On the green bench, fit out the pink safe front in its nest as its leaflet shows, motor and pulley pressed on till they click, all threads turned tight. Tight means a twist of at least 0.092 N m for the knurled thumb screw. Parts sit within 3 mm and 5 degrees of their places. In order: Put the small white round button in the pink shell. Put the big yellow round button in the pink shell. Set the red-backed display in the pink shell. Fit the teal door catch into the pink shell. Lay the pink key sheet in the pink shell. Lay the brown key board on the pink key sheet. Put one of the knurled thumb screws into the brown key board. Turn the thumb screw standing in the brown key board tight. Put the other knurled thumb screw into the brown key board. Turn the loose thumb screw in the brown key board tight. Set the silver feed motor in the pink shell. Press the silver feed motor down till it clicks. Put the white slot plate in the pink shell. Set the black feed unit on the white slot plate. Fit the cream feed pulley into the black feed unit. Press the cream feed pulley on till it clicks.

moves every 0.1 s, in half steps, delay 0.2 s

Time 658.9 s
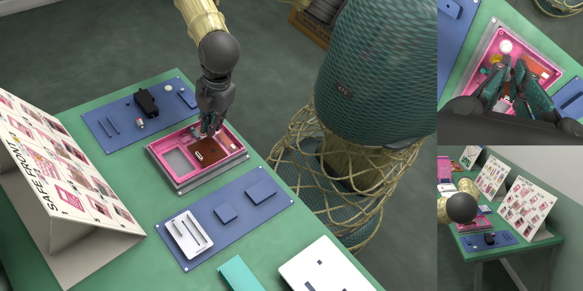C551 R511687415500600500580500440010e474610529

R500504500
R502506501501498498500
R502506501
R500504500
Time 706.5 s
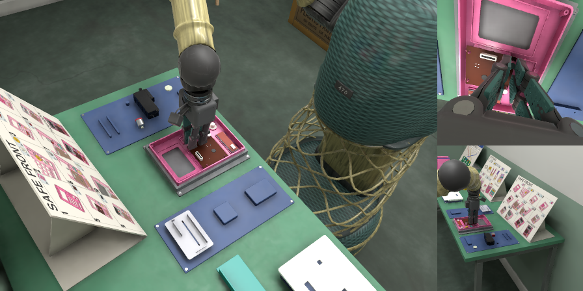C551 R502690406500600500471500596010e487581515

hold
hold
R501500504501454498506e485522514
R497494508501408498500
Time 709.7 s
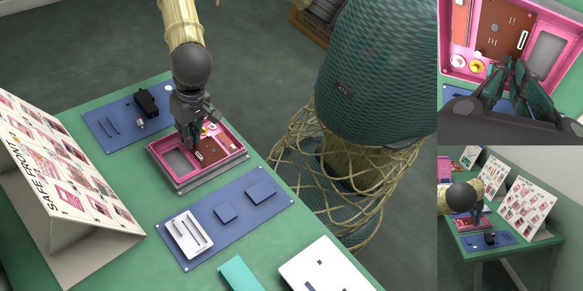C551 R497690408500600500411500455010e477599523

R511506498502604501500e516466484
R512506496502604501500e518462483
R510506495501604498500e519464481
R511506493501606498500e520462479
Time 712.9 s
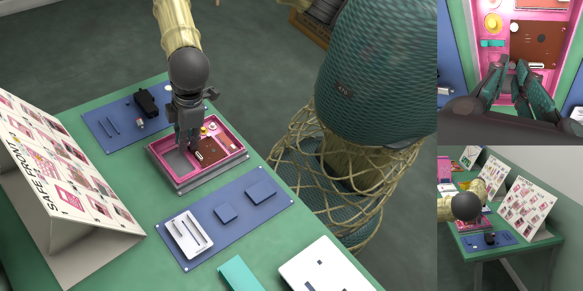C551 R496690404500600501548500412010e472612521

R499504510500604500500e507482511
R501506511500604500497e508480509
R502506511502606501500e509478505
R505506510502606501500e509476503
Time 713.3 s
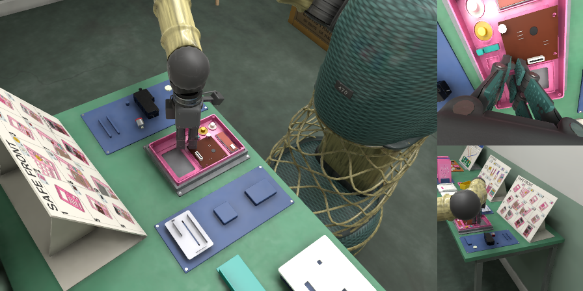C551 R496690406500600500489500401010e474608522

R508506509502606501500e510474501
R510506508502604501500e511472498
R511506506502604501500e512470496
R511506504503606499500e513470494
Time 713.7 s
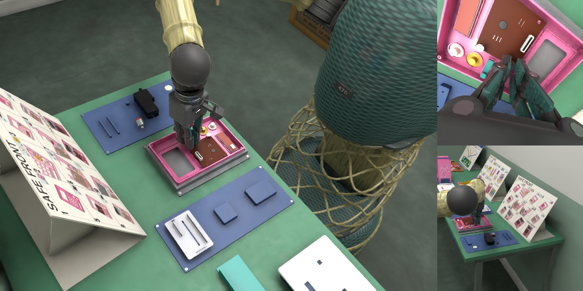C551 R497690407500600500422500437009e476602523

R512506502503606499500e514468490
R513506500502604501500e515466488
R513506498502604501500e516464484
R512506496501606498500e518464483
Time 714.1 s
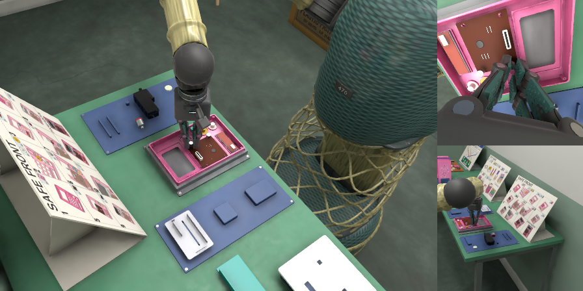C551 R499690408500600500401500510009e479595522

R510506495501606498500e520462479
R511504493503606499500e521462475
R510504491503608499500e524460472
R507504492501592498500e523464476
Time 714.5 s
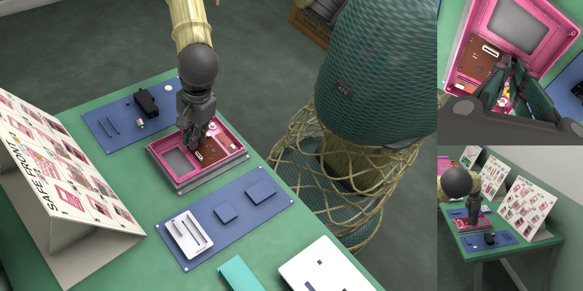C551 R501690407500600500437500578010e484587518

R506504496500550500500e511480485
R504504499500516500500
hold
R504504501501500498500
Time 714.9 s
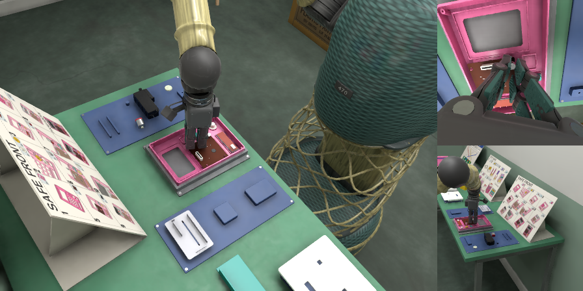C551 R501690406499600500484500599010e487582515

R504502501501484498506
R501498504501444498500
R497494509501410498500e479536525
R494494511500398500500e474546527
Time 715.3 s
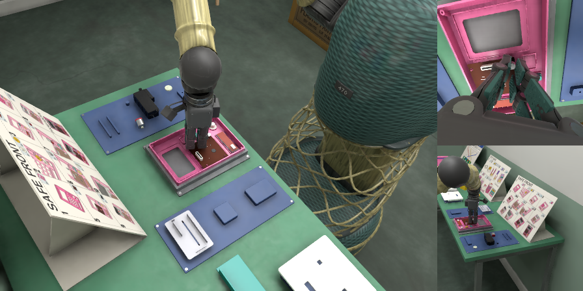C551 R502690406500600500467500594016e486583516

R493498508500396500500e475542523
R492500504500396500500e479538518
R492500504500396500500
R490502503500396500500e483536513
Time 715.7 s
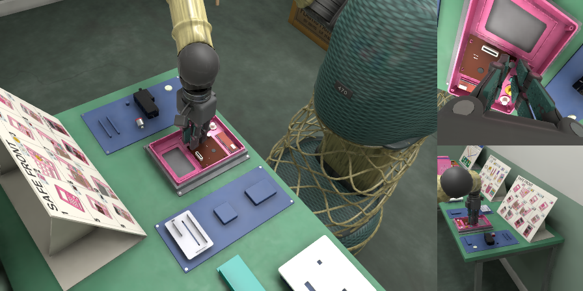C551 R500690408500600500415500552016e481592521

R490500499500396500500e482538511
R490502499500396500500e483536507
R491500497500396500500e485530506
R491500495500396500500e489528502
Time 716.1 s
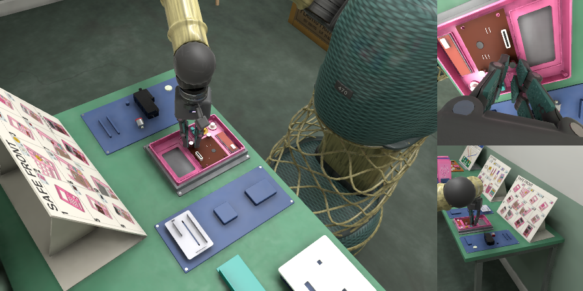C551 R498690408500600500403500477016e477600523

R492500491500396500500e489526501
R494500492500396500500e488528498
R497500490498396499500e489528494
R499502489500396500500e489526494
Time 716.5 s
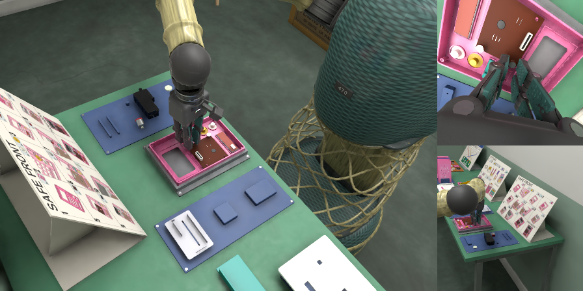C551 R496690407500600500447500415016e474606523

R499502489500396500500e491526490
R502504488500396500500e492520491
R503504491500406500492e493518496
R503502497500474500500e498504499
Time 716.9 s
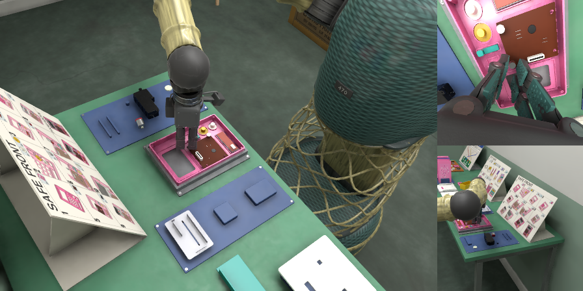C551 R496690405500600501522500403016e472611521

R500502506500554500500e503490510
R499502510500596500500
R501502511500606500500e508480509
R502504511500606500497e508480507
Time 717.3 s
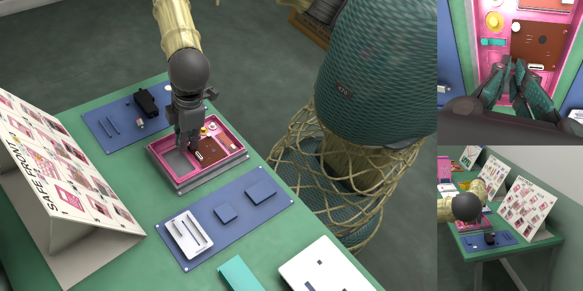C551 R496691405500600500513500401010e473610522

R503504510500604500500e509480505
R506504508502604501500e508478501
R508504507503604499500e509476499
R508504507503604499500e511472498
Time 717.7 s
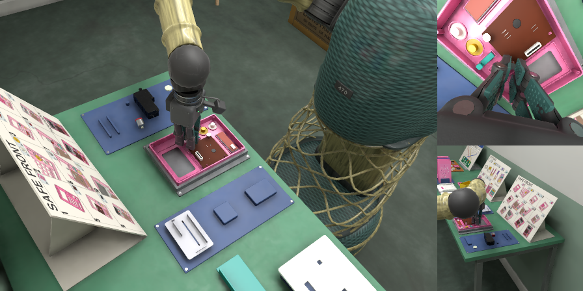C551 R496691407500600499447499415009e475606523

R511504506502604501500e513470494
R511504504502606501500e513470492
R511504499500604500500e514468490
R511504498501604498500e515466486
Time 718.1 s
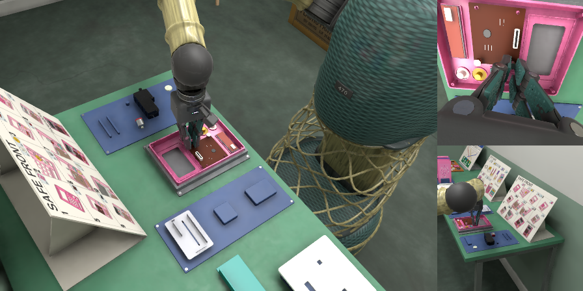C551 R498691408500600500401500487009e477599523

R510504497503604499500e517464482
R510504495503604499500e517464480
R509504492502604501500e518464479
R507504492500606500500e521462475
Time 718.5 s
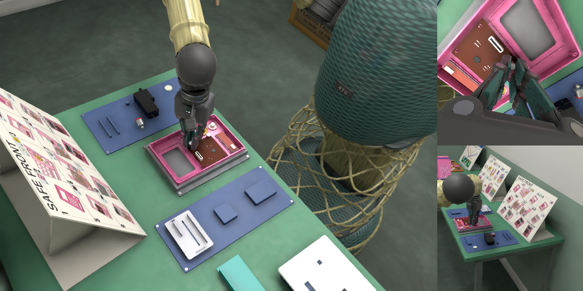C551 R500691408500600500415500553010e481591520

R506502489501608498500e524460474
R505502491501580498500e520470479
R501502496500536500500e510486489
hold
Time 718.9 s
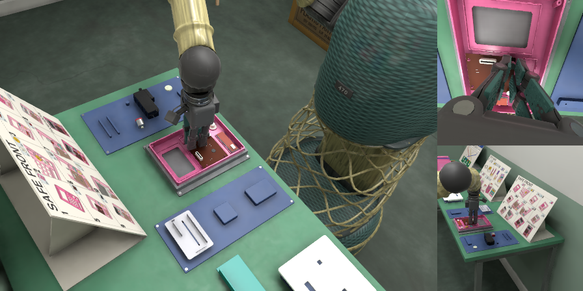C551 R501691406500600500476500597010e486584515

R502502501500500500500
hold
R503502499500498500506
R499500502500472500500
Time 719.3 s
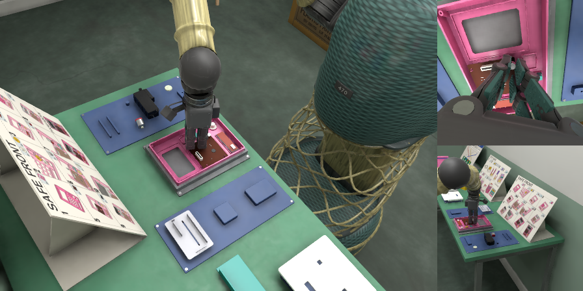C551 R502691406500600500485500599010e486583515

R498494506500430500500e483530520
R495492509500404500500
R493496508500396500500e477540524
R494498506500396500500e476542521
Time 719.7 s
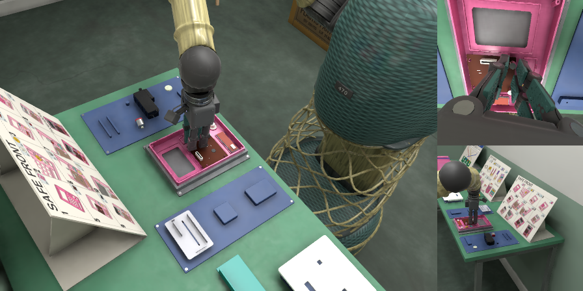C551 R501690407500600500444500583016e483588518

R494500506500396500500e480540516
R492500506500396500500e482536515
R491500501500396500500e484534509
R490500499500396500500e485532508
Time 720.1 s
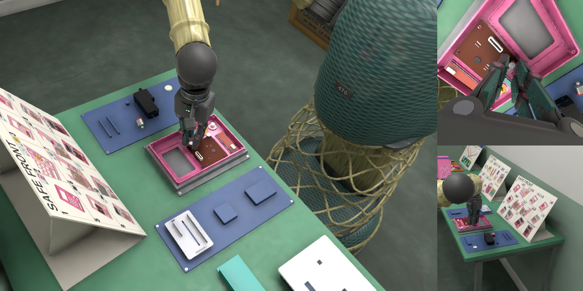C551 R499690408500600500402500520016e479596522

R491502497500396500500e485532506
R491500495500398500500e487532502
R492500493500398500500e489528501
R492500493500396500500e490526499
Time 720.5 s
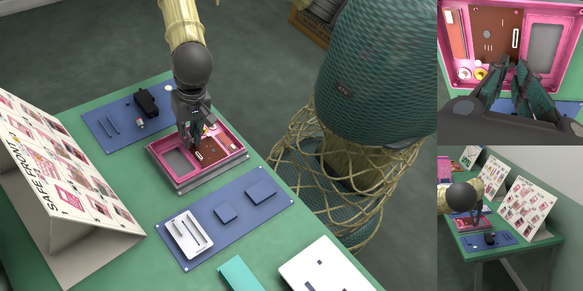C551 R497690408500600500416500445016e476603523

R494500492500396500500e488528498
R497500490500396500500e490522499
R499502489498396499500e491522495
R502502488498396499500e492524493
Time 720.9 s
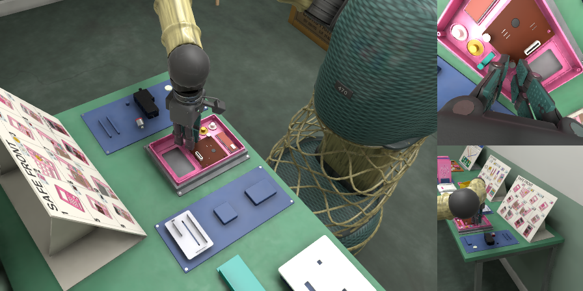C551 R496690406500600501479501402016e473609522

R503502491500396500500e492522493
R503502492500422500492e494518494
R501502498500500500500e498504499
R498502506500570500500e504486506
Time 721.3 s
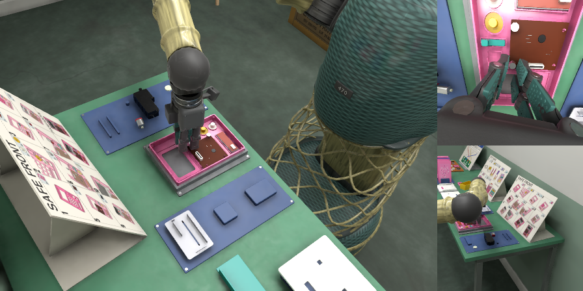C551 R496690404500600500548500412010e472613521

R499504510500600500500
R501504511500604500500e509480505
R502504511502604501497e508480507
R505506510502604501500e508480503
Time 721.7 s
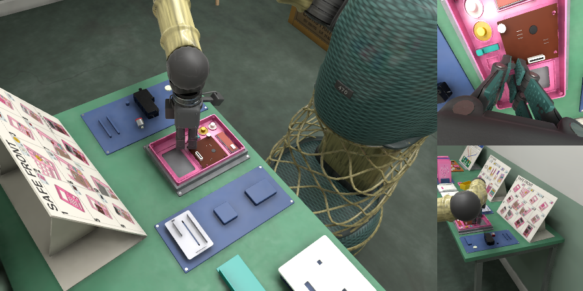C551 R496691406501600500487500401010e473609522

R506506508502606501500e509478499
R508506507502604501500e511474499
R509506505502604501500e511472498
R509506503502604501500e511472493
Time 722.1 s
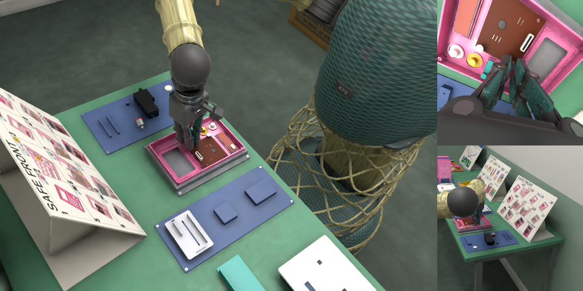C551 R497691408500600500421500439009e475604523

R510506501503604499500e511470491
R511506499501604498500e514468490
R511506498502604501500e513470486
R510506495502604501505e515468482
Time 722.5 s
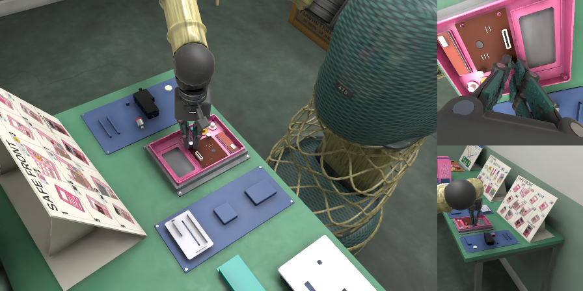C551 R499691408500600499401500513010e478598522

R509506492503604499500e517464480
R507506492501604498500e518464479
R505506491500604500500e520462477
R505506491500602500500e521464475
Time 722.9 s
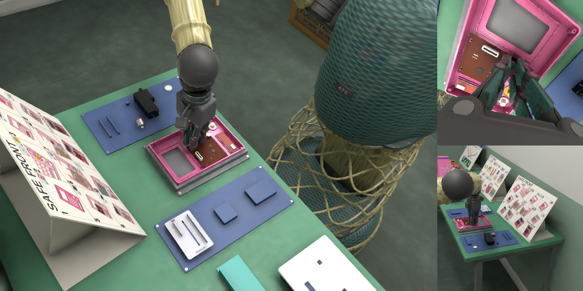C551 R501691407500600500439500579010e482590519

R503506492500570500500
hold
R501504498501504498500
hold
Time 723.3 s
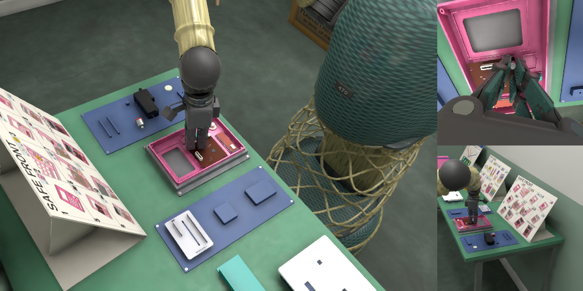C551 R502691406500600500484500599010e485584515

hold
R499500504500456500510e490518511
R497496509500412500506e480534523
R497494509500396500500e479536525
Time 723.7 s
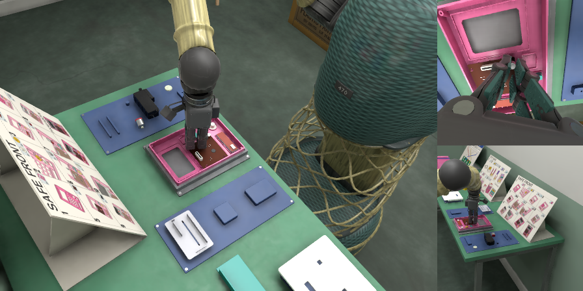C551 R501691406500600500473500596011e485586516

R495496509500394500500e480538523
R494500506500394500500e479542518
R492500506500396500500e482538517
R490500503500396500500e484532511
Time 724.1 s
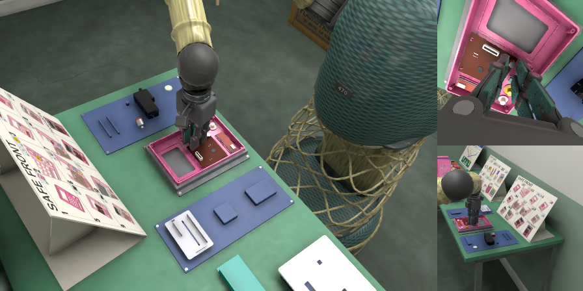C551 R500690408500600500413500549016e480594521

R492500499500396500500e485532508
R491500497500398500500e485534508
R491500497500398500500e487530506
R491500495498396499500e489528501
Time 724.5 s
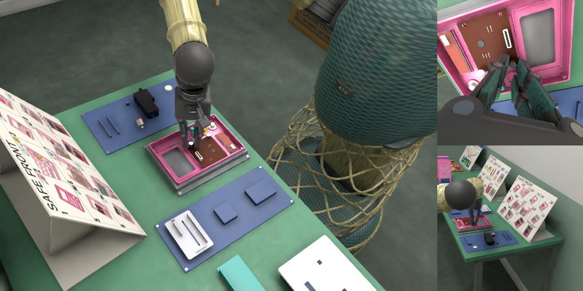C551 R498690408500600500404500473016e476601523

R492500493500396500500e489526501
R494500492500396500500e490524499
R497502490500396500500e491524497
R499502491500396500500e491522495
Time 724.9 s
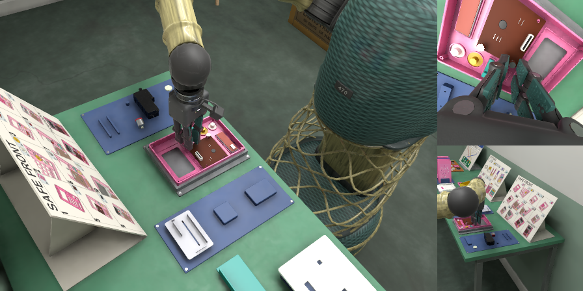C551 R496690407500600500450501413016e474607523

R499502489500396500500e490526492
R502502488498396499500e491526490
R504502489498398499492e492522493
R501502496500450500500
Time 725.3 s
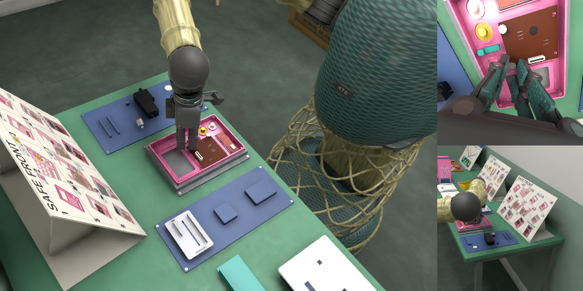C551 R496690404500600500526500403016e472613521

R499502504500534500500
R497504508500588500500e506484508
R499504510500602500500e508482509
R501506511502604501497e506484506
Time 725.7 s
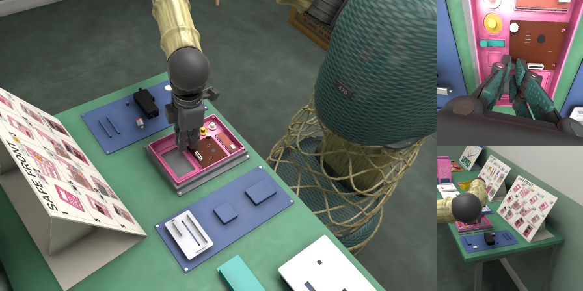C551 R496690405501600500518500402010e472612522

R502506511502606501500e508482503
R505506510502606501500e509476503
R508506509502606501500e510474501
R508506507502604501500e510472501
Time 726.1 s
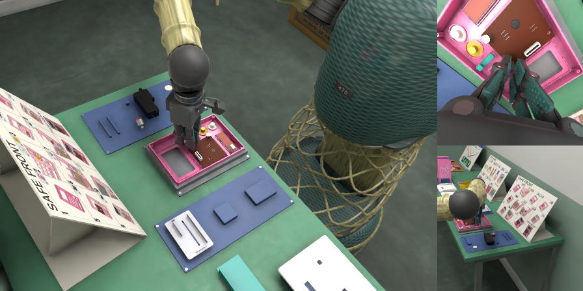C551 R496690407500600500444500417009e474607523

R510506508502604501500e510474497
R511506506503604499500e511472493
R512506502503606499500e511472491
R513506500502606501500e513472487
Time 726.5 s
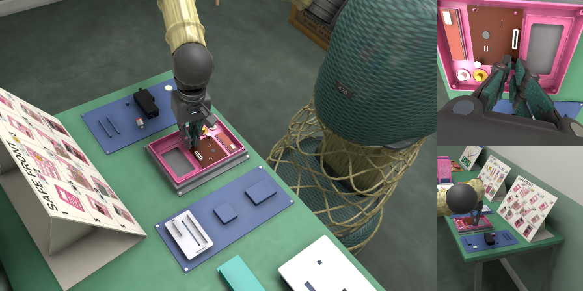C551 R498691408500600500400500491009e476601523

R511506498502604501500e515466486
R512506496501604498500e517464482
R510506495501606498500e517464480
R509506492503606499500e518464477
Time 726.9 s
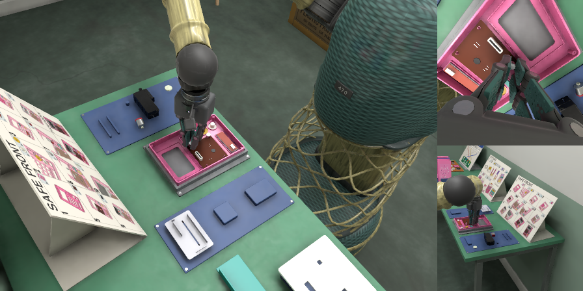C551 R500691408500600500417500556009e480594521

R507506492503604499500e519464475
R504504493501578498506e515474482
R503502499500500500500
R500496506500430500500e486526516
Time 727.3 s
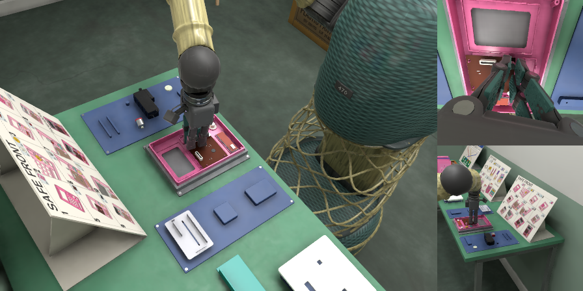C551 R501691406500600500473500596011e484587517

R497494509500402500500
R493496508500396500500e480540523
R494500506500396500500e479542518
R490502505500396500500e482538515
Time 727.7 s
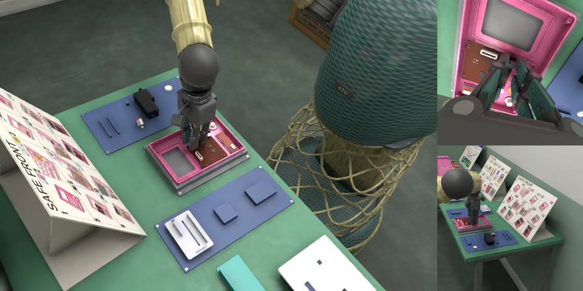C551 R501690408500600500422500562016e480593520

R490500503500396500500e485530512
R492500499500396500500e485534508
R491500497500396500500e485532506
R491502497500396500500e488530504
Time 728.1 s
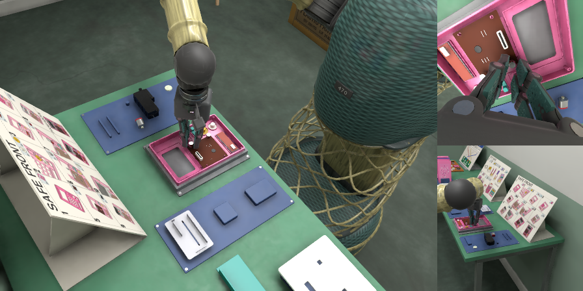C551 R499690408500600500401500489016e477601523

R491500495500396500500e489528502
R494502494500396500500e489526501
R494502492500396500500e491524497
R496504492500416500500e491522495
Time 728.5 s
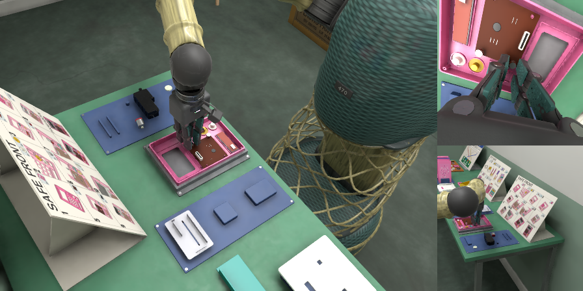C551 R497690407500600500437500422016e474607523

R497502495500456500500
hold
hold
R503498499500500500484
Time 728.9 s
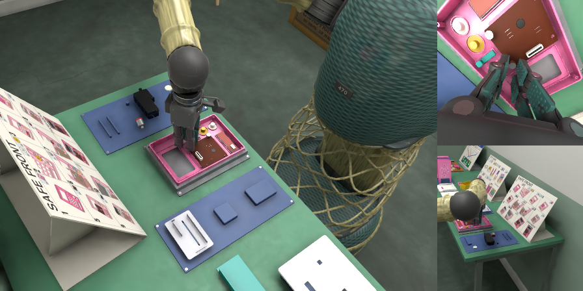C551 R496691406500600501472501404016e473610523

hold
R500500500
hold
R500500500500502500500
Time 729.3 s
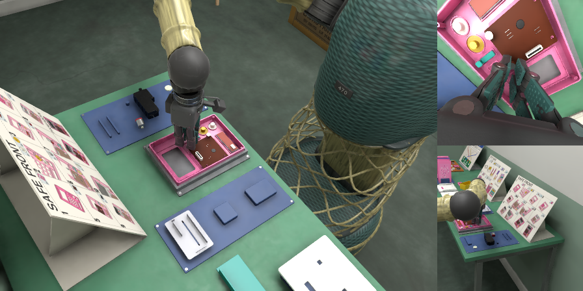C551 R496691406500600501472501404009e473610522

R502500501500514500500
R501502503500528500500
R503502503500536500500
R503504503500538500500e501498503
